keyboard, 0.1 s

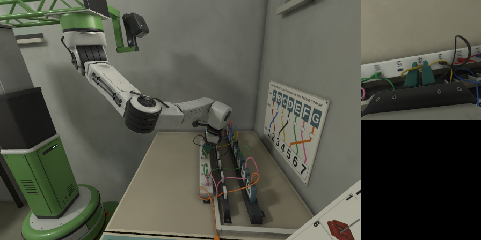R 94 444 702, -28 95 16, 9 -14 99, 14. Base. Camera 514, -2 36 93, 100 6 0

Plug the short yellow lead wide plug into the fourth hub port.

> a1 s1 x7
